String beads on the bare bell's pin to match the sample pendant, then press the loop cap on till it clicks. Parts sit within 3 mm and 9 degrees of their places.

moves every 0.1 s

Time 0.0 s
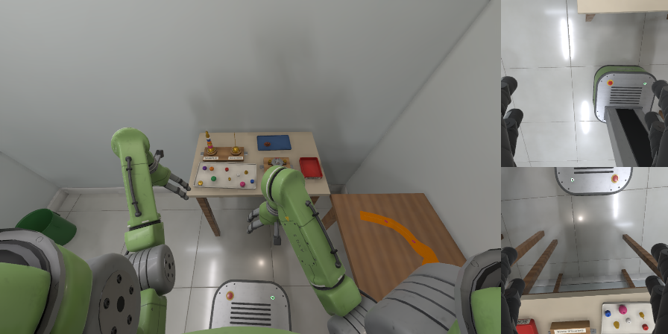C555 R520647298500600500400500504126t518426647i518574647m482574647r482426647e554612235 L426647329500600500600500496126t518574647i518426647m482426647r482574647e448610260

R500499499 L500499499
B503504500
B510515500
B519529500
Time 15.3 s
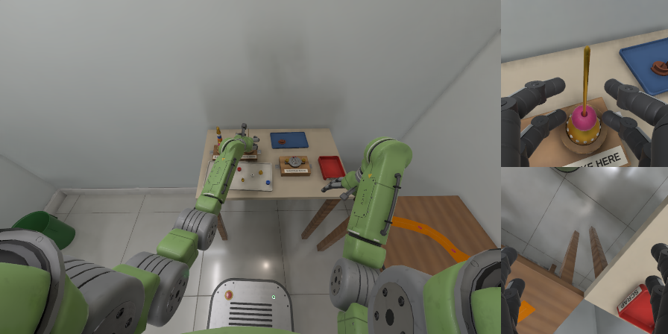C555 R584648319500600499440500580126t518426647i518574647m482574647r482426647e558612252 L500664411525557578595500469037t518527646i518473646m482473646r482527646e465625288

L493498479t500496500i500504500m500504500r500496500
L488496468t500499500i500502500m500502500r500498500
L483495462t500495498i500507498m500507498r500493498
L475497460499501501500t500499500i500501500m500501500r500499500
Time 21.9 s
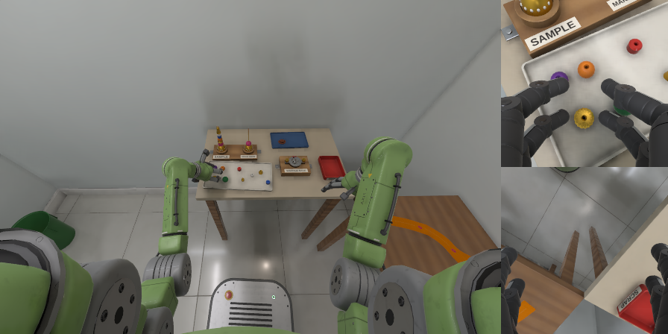C555 R584647319500600499440500580126t518426647i518574647m482574647r482426647e558612253 L461673370534578552584499446030t518523647i518477647m482476646r482523646e450633261

L498495498507515492500
L498496498508515492500
L498496498508516492500
L498496497507516492500
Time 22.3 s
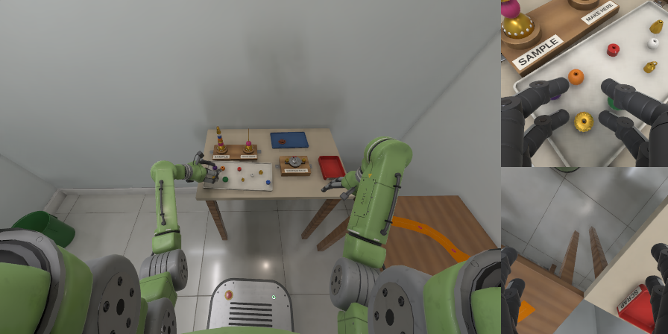C555 R585647319500600499440500580126t518426647i518574647m482574647r482426647e558612253 L461671369555567550569497428030t518523647i518477647m482476646r482523646e447634263

L498497498507516492500
L498497498507516492500
L498496498507515492500
L498497498507515492500
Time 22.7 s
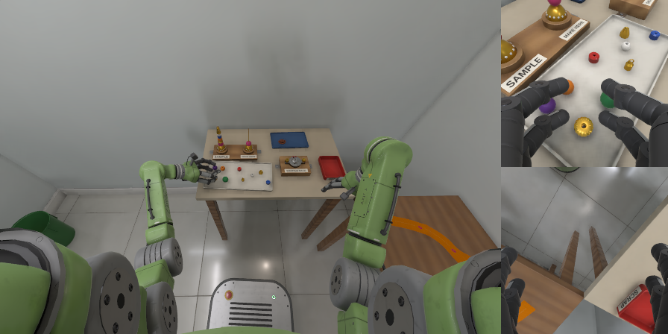C555 R585647319500600499440500580126t518426647i518574647m482574647r482426647e558612253 L461669368573555541550498414030t518523647i518477647m482476646r482523646e443632270

L497497498506515493500
L498498498504509496500
hold
L501500498500501500500
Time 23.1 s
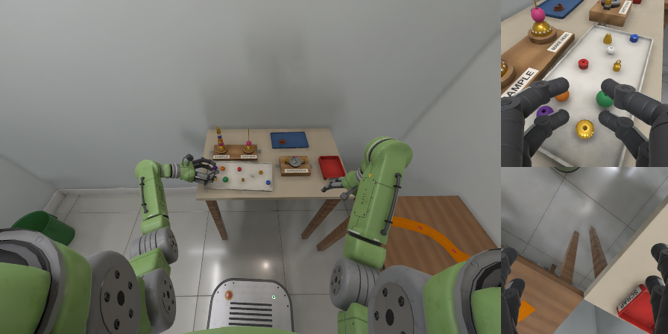C555 R585647319500600499440500580126t518426647i518574647m482574647r482426647e558612252 L460669367582547534538501407030t518523647i518477647m482476646r482523646e439631275

L501499499
hold
L500500499
L500506499
